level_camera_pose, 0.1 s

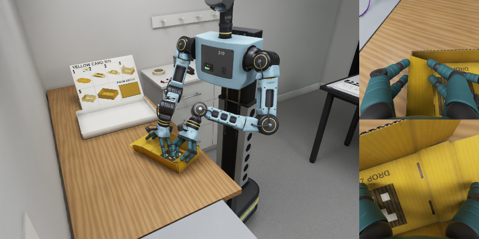R -137 751 1009, -26 95 -16, -54 -1 84, 112, tips 19 -95 113, 19 94 113, -19 94 113, -19 -95 112. L -26 691 869, -41 73 -55, -76 7 65, 31, tips 19 22 131, 19 -25 131, -19 -28 131, -19 28 131. Base. Camera 753, -2 50 86, 100 4 0
R466688502474595484446499584112t500500500i500500500m500500500r500500500 L493673467459573445424507565031t500500500i500500500m500500500r500500500 B500500500

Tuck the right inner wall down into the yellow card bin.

R466690502474595484447500585112t500501500i500501499m500491507r500505505 L493674466459572444424507565028t500495500i500499500m500500499
